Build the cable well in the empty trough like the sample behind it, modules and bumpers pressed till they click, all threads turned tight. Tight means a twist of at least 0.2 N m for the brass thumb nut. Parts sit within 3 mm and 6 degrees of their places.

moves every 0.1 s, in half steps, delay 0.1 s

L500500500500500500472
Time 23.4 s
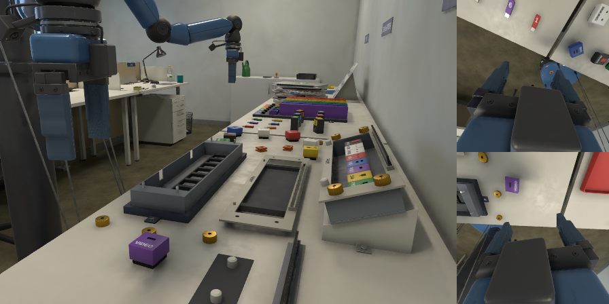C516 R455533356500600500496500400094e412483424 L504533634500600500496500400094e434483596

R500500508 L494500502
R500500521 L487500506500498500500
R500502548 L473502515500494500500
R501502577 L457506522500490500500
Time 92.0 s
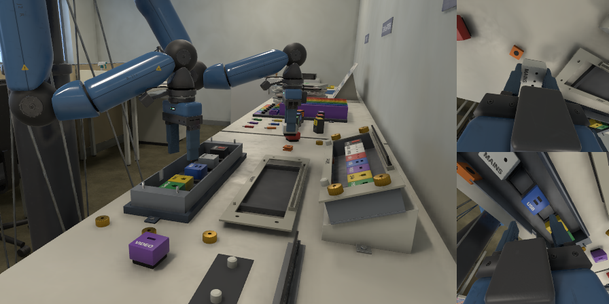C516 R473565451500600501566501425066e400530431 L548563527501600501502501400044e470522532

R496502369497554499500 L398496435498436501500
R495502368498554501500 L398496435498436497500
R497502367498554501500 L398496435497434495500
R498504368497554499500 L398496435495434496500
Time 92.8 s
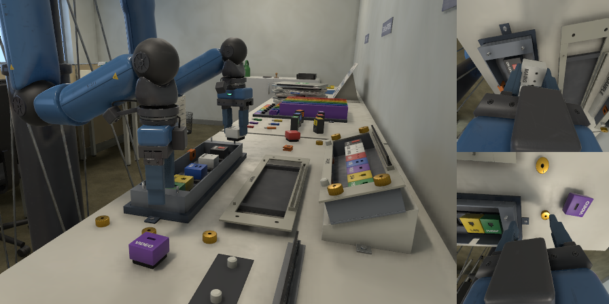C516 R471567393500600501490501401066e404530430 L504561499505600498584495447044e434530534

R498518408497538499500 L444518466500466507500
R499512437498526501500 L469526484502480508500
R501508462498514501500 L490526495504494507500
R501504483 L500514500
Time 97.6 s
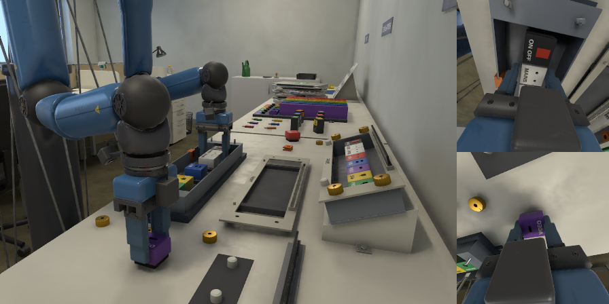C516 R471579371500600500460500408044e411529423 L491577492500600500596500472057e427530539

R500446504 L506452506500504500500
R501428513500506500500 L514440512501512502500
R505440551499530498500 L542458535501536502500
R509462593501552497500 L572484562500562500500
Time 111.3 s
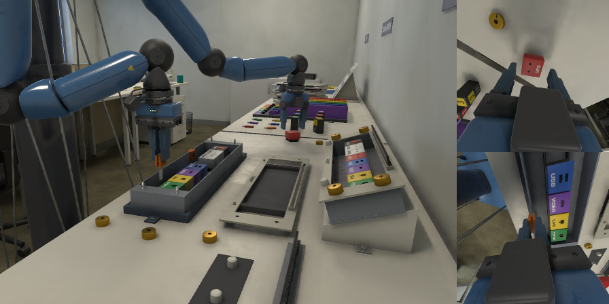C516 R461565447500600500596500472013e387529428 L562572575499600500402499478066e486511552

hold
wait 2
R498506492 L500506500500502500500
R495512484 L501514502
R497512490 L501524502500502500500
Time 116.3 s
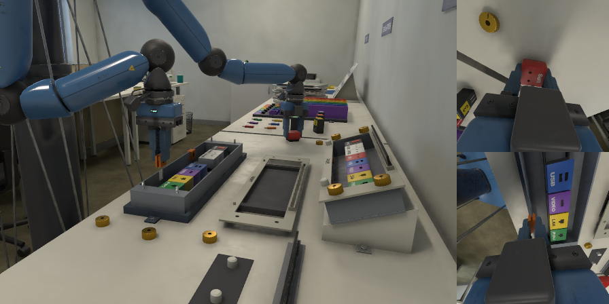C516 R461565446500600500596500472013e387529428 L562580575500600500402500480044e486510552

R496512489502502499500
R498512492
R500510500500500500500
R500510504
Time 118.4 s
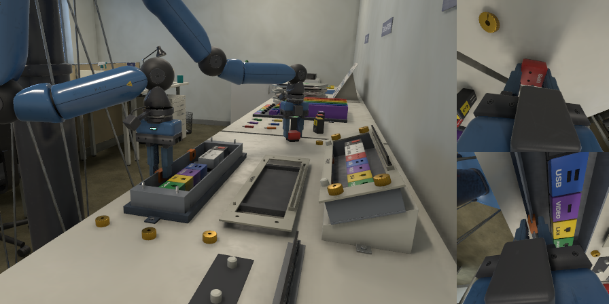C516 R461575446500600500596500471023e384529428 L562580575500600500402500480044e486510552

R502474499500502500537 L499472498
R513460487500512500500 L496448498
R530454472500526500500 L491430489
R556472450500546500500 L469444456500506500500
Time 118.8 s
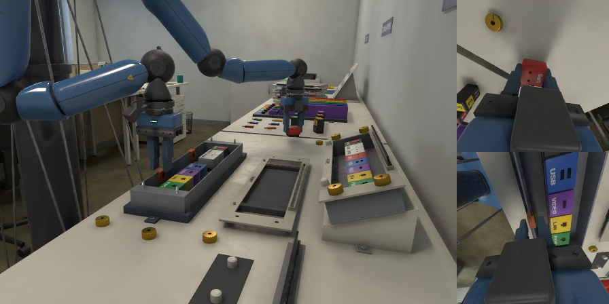C516 R462569444500600500595500468030e386529428 L562573575500600500402501480044e485511552

R580496431500566500500 L444466422499512503500
R591508419498578501500 L430484404499512503500
R594510415498580501500 L427492399498512501500
R595510414499580498500 L426498400498514501500
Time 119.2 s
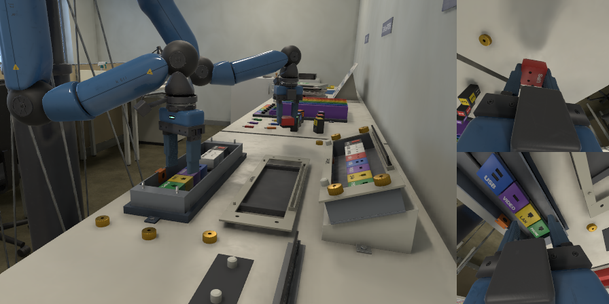C516 R478566431500600500570501428060e402530432 L552564561500600500401500486044e474519544

R595512417499582498500 L426498400501514502500
R593514418498580501500 L426496400501514502500
R588516421497576499500 L426496400498514501500
R576514433499564498500 L426498400497514499500
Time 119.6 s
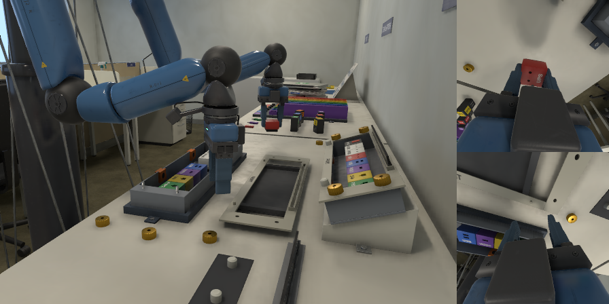C516 R499569412499600501515501401060e423528427 L535563539500600501400500497044e458526536

R561510449499550498500 L427498399498512497500
R540506466499534498500 L427496399498512497500
R523504479499520498500 L426496400496514498500
R511502491499510498500 L426498400496514498500
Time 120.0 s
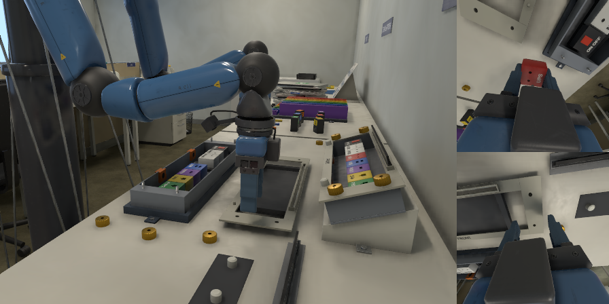C516 R512571400499600500478500402060e437523421 L521562519503600500400503505044e444529532

L425498398497514499500
L425498398498514501500
L426500400497514502500
L427500399497514502500
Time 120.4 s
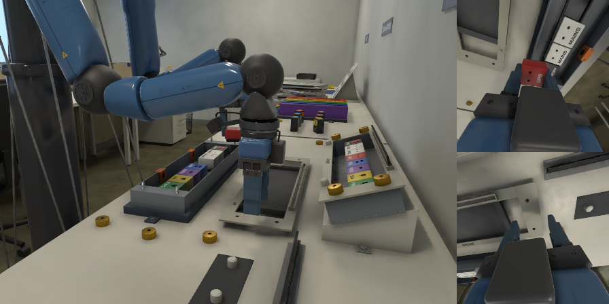C516 R514572398500600500471500404060e438522421 L505561497504600499401504516044e436530533

L428500401498512501500
L439508418500510504500
L451518438501508506500
L472524465503506505500
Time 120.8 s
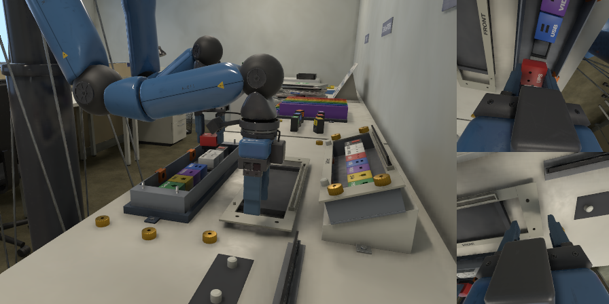C516 R514572399500600500472500404060e438522421 L488562474503600498404503526044e436530531

L491526489502502503500
L500516500501500502500
hold
L500500500
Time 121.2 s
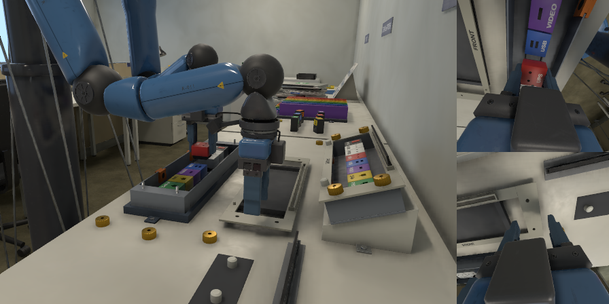C516 R514572399500600500472500404060e438522421 L484566469500600500404500528044e436530529

hold
hold
L500510500
L498520501
L498524501
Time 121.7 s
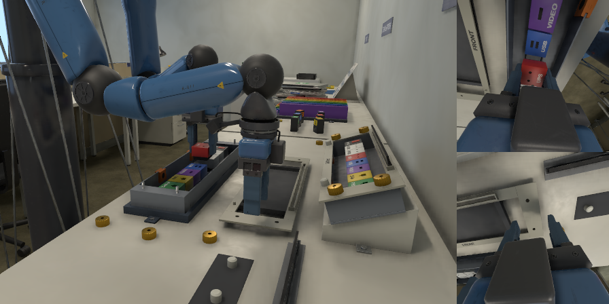C516 R514572399500600500472500404060e438522421 L485567469500600500404500528044e436530530

L500528500
L500528500
L500528500
L500528500
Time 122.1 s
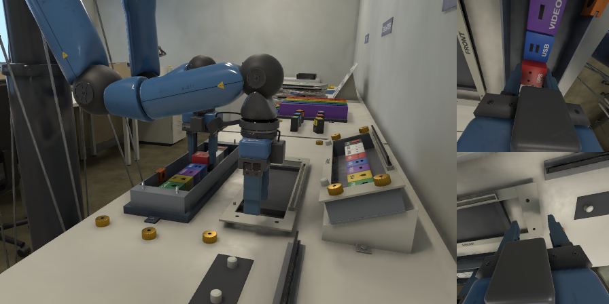C516 R514572399500600500472500404060e438522421 L484573469500600500404500528044e435530531

L498528501
L500528500
L500532500
L500534500
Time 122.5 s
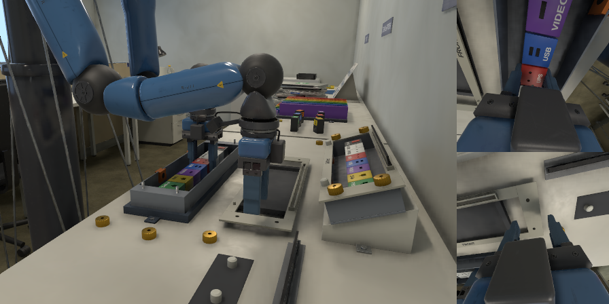C516 R514571399500600500472500404060e438522421 L484578470500600500404500528044e435530531

hold
hold
hold
L500526500
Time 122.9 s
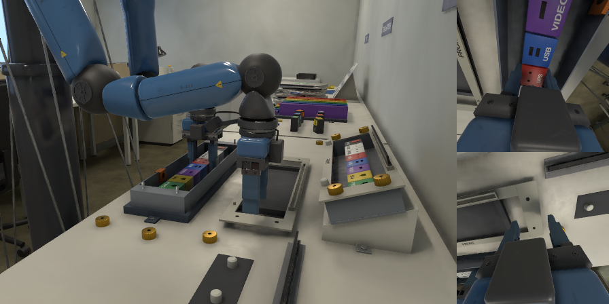C516 R514571399501600500472500404060e438522421 L484578470501600500404500528044e435530531

L500518500
L500508500
L500500500501500502513
hold
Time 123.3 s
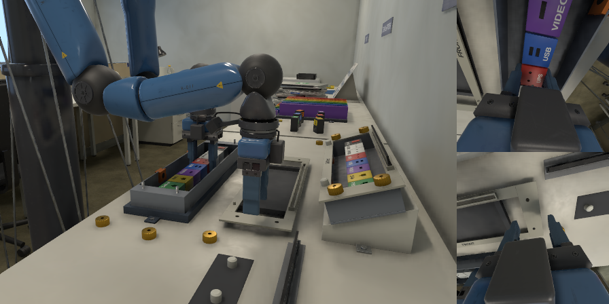C516 R514572399500600500472500404060e438522421 L484578470500600500404500528044e435530531

hold
hold
hold
L500498500
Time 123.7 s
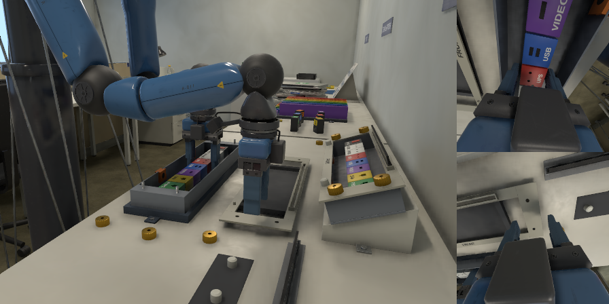C516 R514572399500600500472500404060e438522421 L484578470500600500404500528057e435530531

L500496500
L500486500
L500472500500500500503
L507448503500494500500
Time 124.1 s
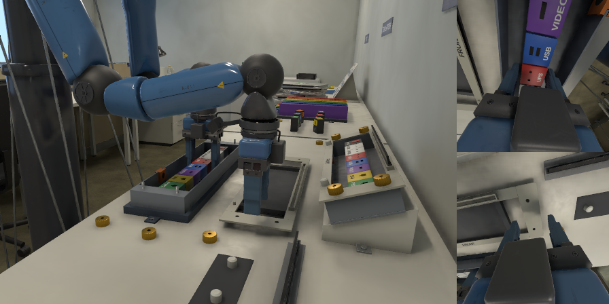C516 R514572399500600500472500404060e438522421 L485576470500600501404500528057e435530531

L521434511500484500500
L554460528500460500500
L589492547500434500500
L609508556500420500500
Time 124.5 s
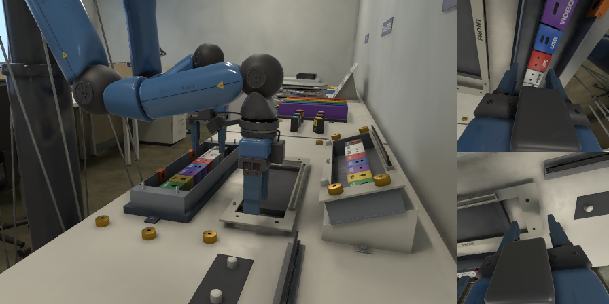C516 R514572399500600500472500404060e438522421 L488566471500600500402500519060e438530528

L612512558500416500500
L612514558502416499500
L612514558502416499500
L610514558502416499500
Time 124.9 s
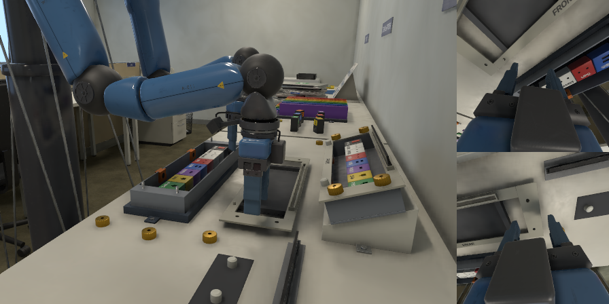C516 R514572399500600500472500404060e438522421 L515568485499600500412499452060e449528525

L605514554502420499500
L588512545501434497500
L571510537501448497500
L548508525502464499500
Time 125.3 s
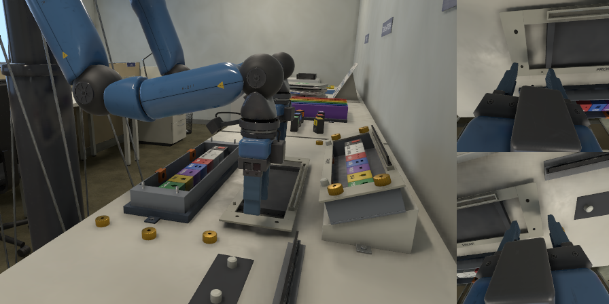C516 R514572399500600500472500404060e438522421 L537571497499600500454499411060e463524524

L527504514502478499500
L510500505
L503498501
L500500500
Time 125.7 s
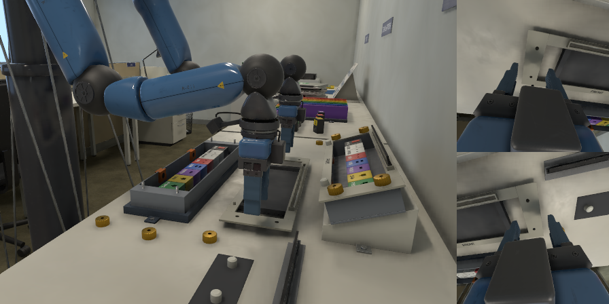C516 R514572399500600500472500404060e438522421 L545572501499600500472500404060e469522524

hold
hold
hold
R500508500 L500508500
R500518500 L500516500
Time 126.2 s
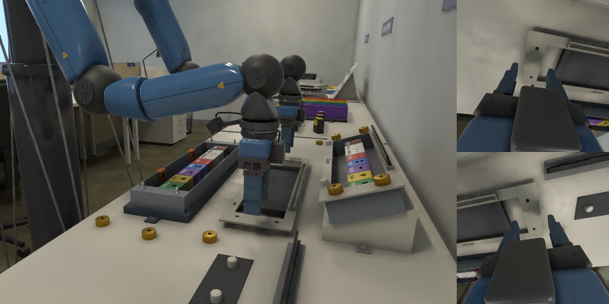C516 R514572399500600500472500404060e438522421 L545572501500600500471500404060e469522524

R501530502 L501528502
R501538502500500500490 L501538502500498500490
R500532500 L500532500
R500520500 L500520500
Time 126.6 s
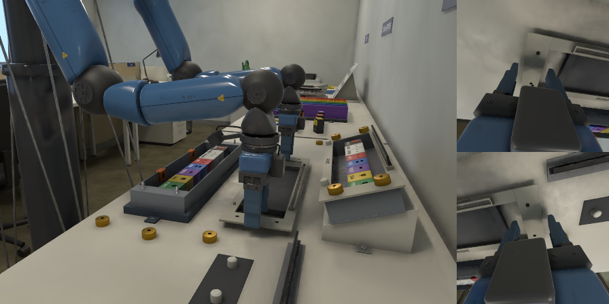C516 R515578399500600500472500404060e438522421 L545578501500600501472500404060e469522524

R500510500 L500510500
hold
hold
R498498501500500500484 L500500500500500500484
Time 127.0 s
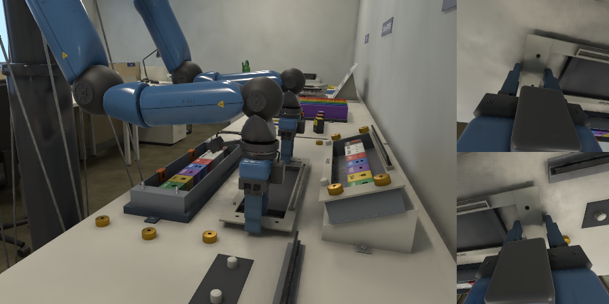C516 R515581399500600500472500404050e438522421 L545581501500600500472500404050e469522524

hold
hold
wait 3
R500488500 L500488500
R498476501 L496474500
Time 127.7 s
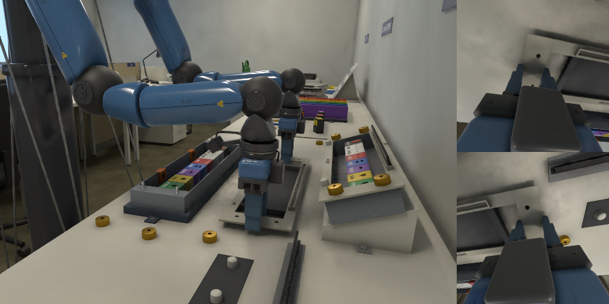C516 R515581399500600500471500404040e438522421 L545581501500600500472500404040e469522524

R484458505 L484458505
R464444510 L464446510
R439442518 L439442518
R419450525 L417450525
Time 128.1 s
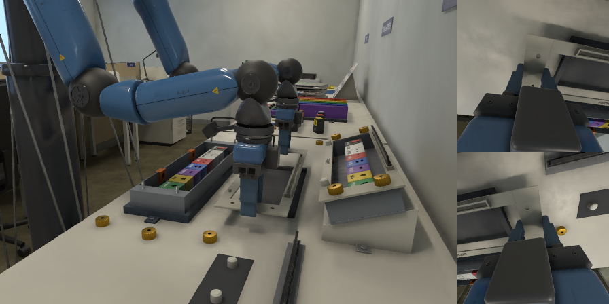C516 R512574399500600500472500404040e434524422 L543574502500600500472500404040e465523525

R404472530 L403472528
R398492531 L396492530
R395502531 L396502530
R399504530 L398504529
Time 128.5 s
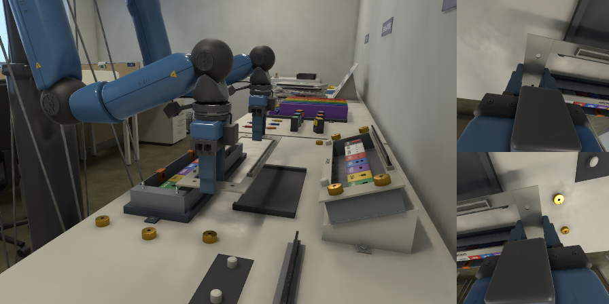C516 R491566406501600500472500404040e417529427 L521566508500600500472500404040e448529530

R409502527 L409504527
R425502522 L425502522
R449502517 L448502515
R471500510 L470502509
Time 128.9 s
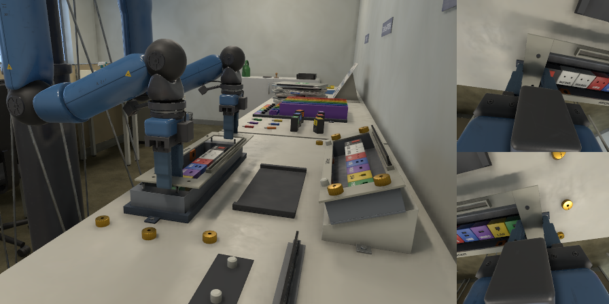C516 R473566411501600500472500404040e397530433 L503566513500600500472500404040e428530536

R489500504 L488500503
hold
hold
hold
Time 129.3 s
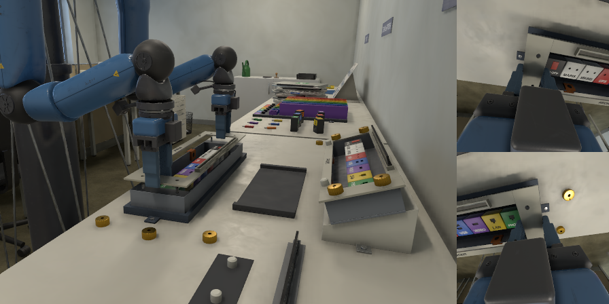C516 R467566413500600500472500404040e393530434 L497566515500600500472500404040e424530538

hold
hold
hold
hold
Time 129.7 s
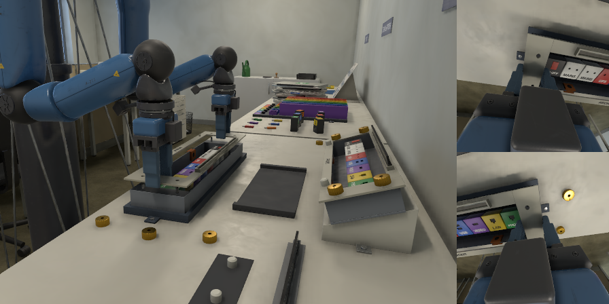C516 R467566413500600500472500404040e393530434 L497566515500600500472500404040e424530538

R498502501 L502504499
R497506499 L501508497
R498508501 L499508498
R498508501 L498508501
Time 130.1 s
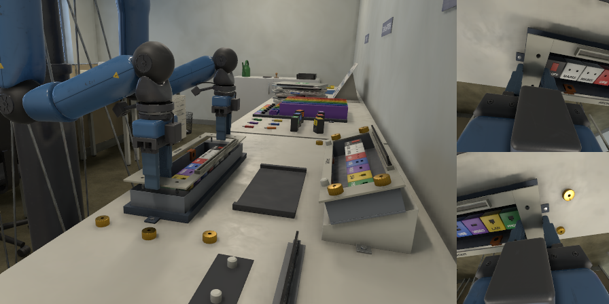C516 R467567413500600500471500404040e393530434 L497568515500600500472500404040e424530538

R501508502 L500508500
R500508500 L500508500
hold
L500500500
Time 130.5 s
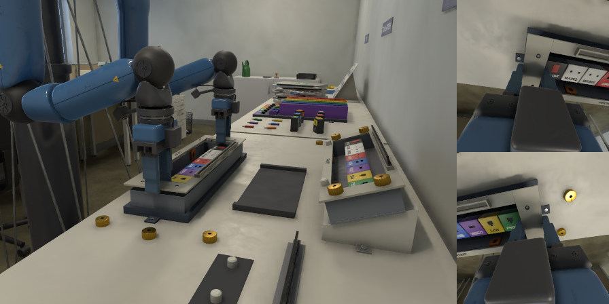C516 R467569413500600500471500404040e392530434 L497570515500600500472500404040e423530538

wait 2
R501506502 L500506500
R501512502 L500512500
R498512501 L500512500
R498510501500500500510 L500508500499500498510
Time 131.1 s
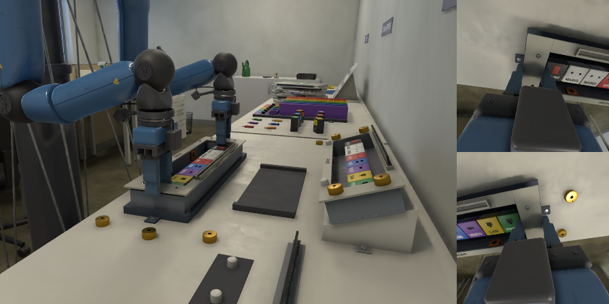C516 R467570413500600500471500404040e392530435 L497571515500600500472500404040e423530538

L500504500
hold
hold
hold
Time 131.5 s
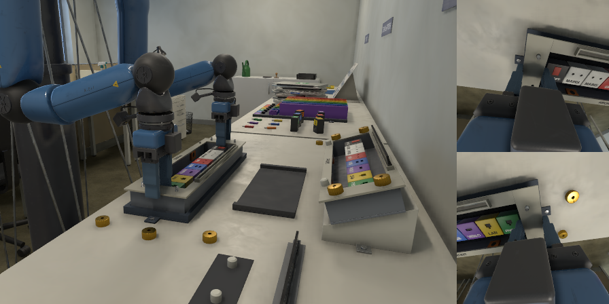C516 R467572413500600500471500404041e391530435 L497572515500600500472500404042e423530538

hold
R500498500 L500498500
R500486500 L500488500
R502474496500500500484 L503474501500500500494
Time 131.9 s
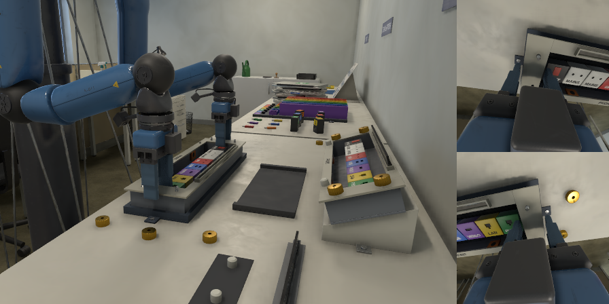C516 R466572413500600500471500404050e391530435 L497572515500600500472500404050e422530538

R512462486499500498500 L517460509499500498500
R527458467498500497500 L540456520500498496500
R548478441500500500500 L573476535500496500500
R569504416502498503500 L599500548500496504500
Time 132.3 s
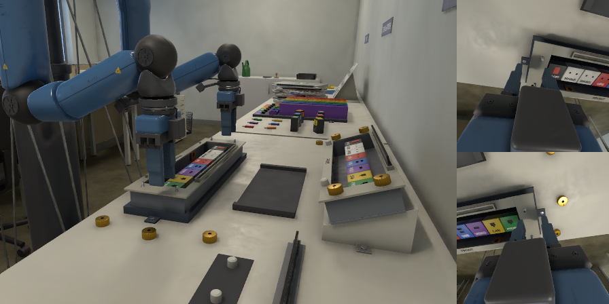C516 R471564408502600499472500404034e396530433 L503564518502600499473500404044e427530537

R579518406 L611512552502496503500
R578520404 L613514556501496502500
R575518403 L611512557500494500500
R572518407497498499500 L609512556
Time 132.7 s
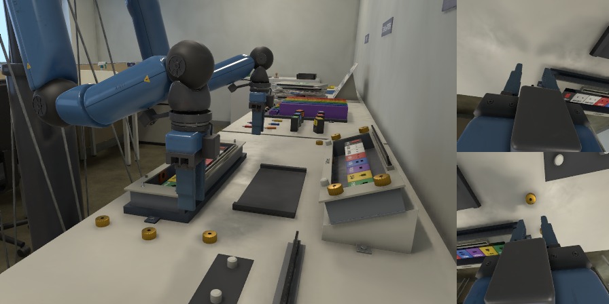C516 R486567390500600501472501404034e416529424 L525566529499600499475499403044e448529534

R563516418 L609512556501496497500
R555514432 L610512555502494499500
R539510453 L610512555502494499500
R523506472 L609512553501496497500
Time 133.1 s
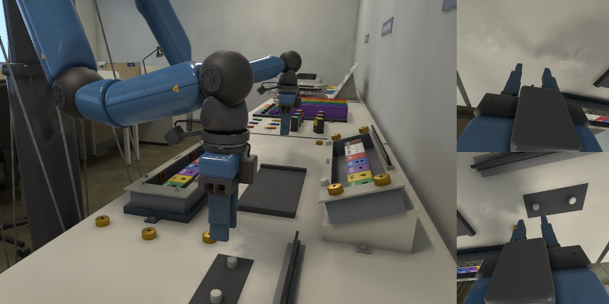C516 R501571370500600500473500404034e433523413 L552569543499600499480499402044e471522537

R509502488 L596510547501496497500
L578508540
L554506528501498497500
L533502515
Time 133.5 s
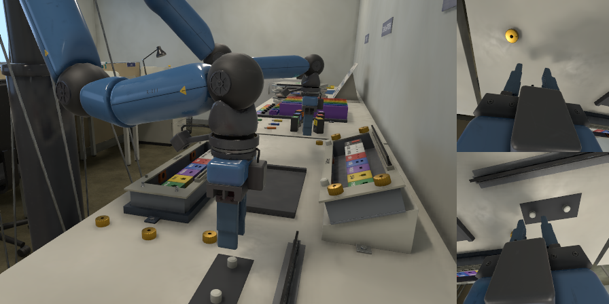C516 R503572367500600500473500404034e436521410 L572571553499600500482499402044e491508542

R500500500 L515502505
hold
hold
hold
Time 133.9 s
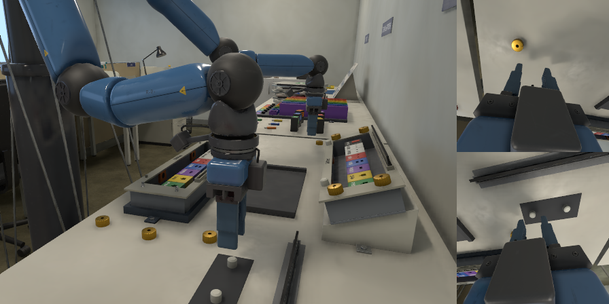C516 R503572367500600500473500404034e436521410 L575572554500600500483500401044e496503544

R500508500
R500520500
R500534500
R500544500500498500490
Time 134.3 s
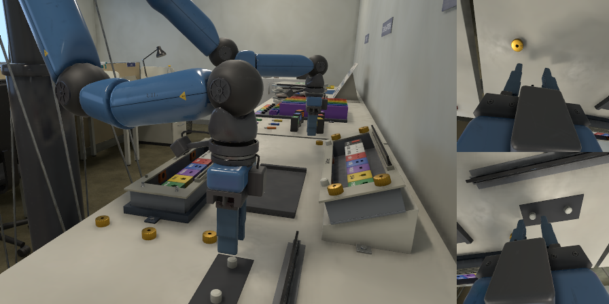C516 R503575367500600500473500404034e436521410 L575572554500600500483500401044e496504544

R500538500
R500524500
R501510502
hold
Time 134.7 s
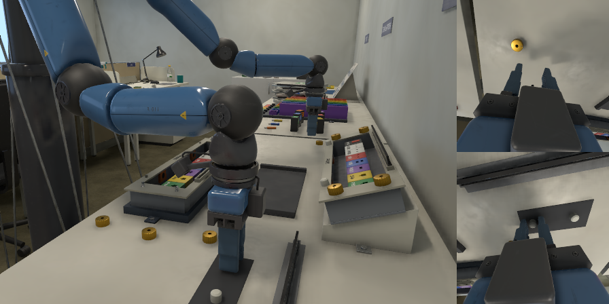C516 R503582367500600500474500403024e436521410 L575572554500600500483500401044e496504544

hold
R499500498500500500486
hold
hold
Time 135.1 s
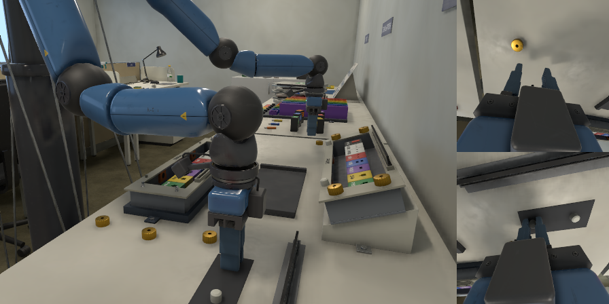C516 R503582368500600500474500403014e436521410 L575572554500600500483500401044e496504544

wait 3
R500488500500498500500
R500472500500494500500
R498450501500494500500
R494434509500494500500
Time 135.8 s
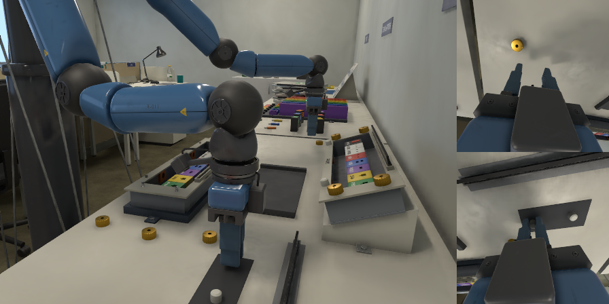C516 R503579367500600500476500403014e436521410 L575572554500600500483500401044e496504544

R471444541500492500500
R447464574501492502500
R433478590501494502500
R430488596502494499500
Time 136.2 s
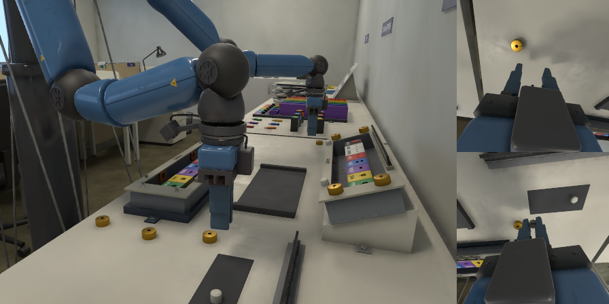C516 R497568376500600499481499402014e429525416 L575572554500600500483500401044e496504544

R428492597502492499500
R428494597501492502500
R431494598501494502500
R431494598503494501500
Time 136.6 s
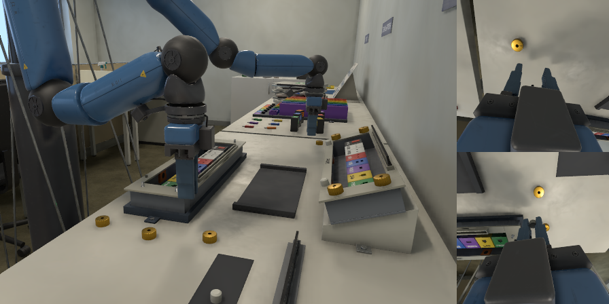C516 R481565397501600499487499401014e411530428 L575572554500600500483500401044e496504544

R428496597503494501500
R429498595501492502500
R437498582501492502500
R451498567503494501500
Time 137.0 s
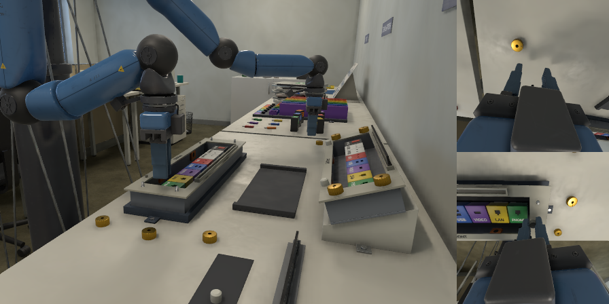C516 R466564418500600499492499400014e391530434 L575572554500600500483500401044e496504544

R465498547503496501500
R480500529500496500500
R491500512
R498500504
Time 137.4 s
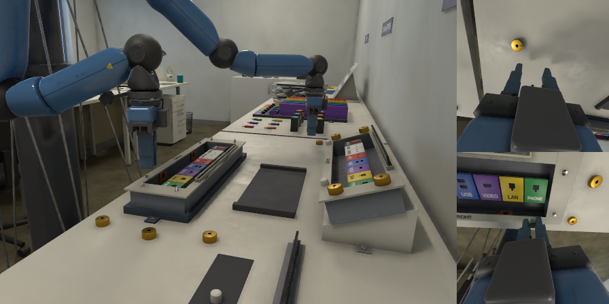C516 R458563429500600500496500400014e382528432 L575572554500600500483500401044e496504544

hold
hold
hold
R492510502
R486518504
